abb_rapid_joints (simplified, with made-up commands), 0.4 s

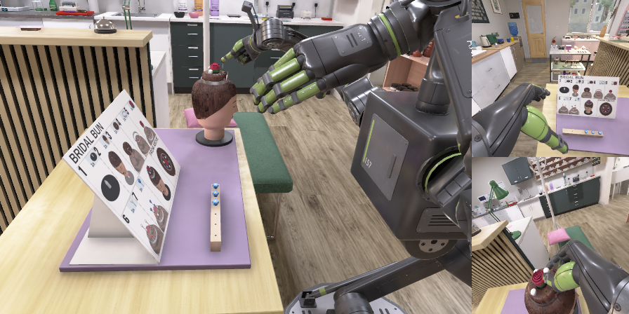R joints 149 76 -120 118 50 -109 145, 443 -498 1056, 77 -23 -60, -28 -96 0, 1, tips 15 36 124, 16 59 125, 6 44 67, -10 42 59, -21 40 54. L joints 120 52 -52 123 92 -103 105, 357 148 1140, 30 -52 -80, -92 -37 -10, 96, tips 15 12 123, 21 -106 124, 4 -106 125, -13 -107 122, -28 -104 102. Torso joints 228. Base. Camera 471 631 1285, -6 -88 -47, -100 5 3
T_ROB_R: MoveAbsJ [148.6,75.7,-119.7,117.7,49.7,-108.8,144.9], v10, fine, tool0;
T_ROB_R: g_MoveTo 0.5;
T_ROB_R: Set_thumb [14.8,35.7,124.1];
T_ROB_R: Set_index [15.9,58.9,125.0];
T_ROB_R: Set_middle [6.4,43.7,66.7];
T_ROB_R: Set_ring [-10.2,42.0,59.0];
T_ROB_R: Set_little [-21.4,40.5,53.7];
T_ROB_L: MoveAbsJ [119.9,51.9,-51.9,122.5,91.7,-103.0,105.3], v10, fine, tool0;
T_ROB_L: g_MoveTo 96.0;
T_ROB_L: Set_thumb [15.0,12.0,123.1];
T_ROB_L: Set_index [21.1,-105.7,124.2];
T_ROB_L: Set_middle [4.0,-106.2,125.3];
T_ROB_L: Set_ring [-12.6,-106.9,121.5];
T_ROB_L: Set_little [-28.2,-104.4,102.2];
Set_torso [228.4];
Set_base [0.0,0.0,0.0];

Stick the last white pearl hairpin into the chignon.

T_ROB_R: MoveAbsJ [148.0,76.6,-119.9,118.7,49.0,-108.7,145.5], v20, fine, tool0;
T_ROB_R: g_MoveTo 0.4;
T_ROB_R: Set_thumb [16.1,40.9,122.6];
T_ROB_R: Set_index [16.6,53.4,123.3];
T_ROB_R: Set_middle [6.3,43.5,67.2];
T_ROB_R: Set_ring [-10.3,42.2,58.7];
T_ROB_R: Set_little [-21.1,40.4,53.7];
